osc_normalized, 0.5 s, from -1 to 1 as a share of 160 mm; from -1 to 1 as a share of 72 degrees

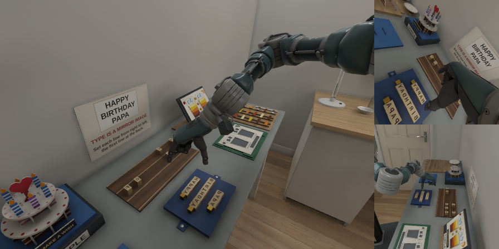R 456 -134 927, 0 -1 -100, 98 21 -1, 64, tips 15 -7 124, 15 101 125, 6 44 75, -10 40 66, -21 39 60. Base. Camera 344 265 1284, 24 -84 -49, -96 -28 1

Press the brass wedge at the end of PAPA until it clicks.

[0.024, -0.051, -0.001, 0.000, -0.002, 0.058, -0.50, 0.000, 0.000, 0.000, 0.000, 0.000, 0.000, 0.000, 0.000, 0.000, 0.000, 0.000, 0.000, 0.000, 0.000, 0.000, 0.000, 0.000, 0.000]
